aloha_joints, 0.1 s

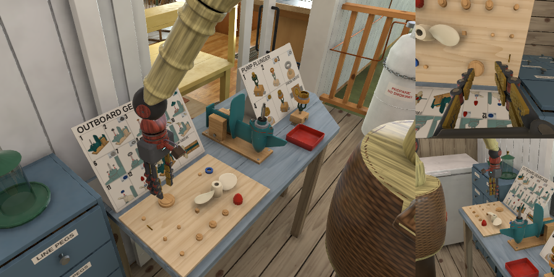R joints -40 44 31 73 -1 32 21, 520 412 130, 0 -2 -100, -34 94 -1, 43. Torso joints 410. Base. Camera -74 651 764, 67 -45 -60, -56 -83 0
[-0.704, 0.766, 0.541, 1.275, -0.018, 0.565, 0.371, 0.33, 0.410, 0.000, 0.000, 0.000]

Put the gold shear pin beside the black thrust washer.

[-0.761, 0.852, 0.512, 1.187, 0.002, 0.586, 0.475, 0.33, 0.410, 0.000, 0.000, 0.000]
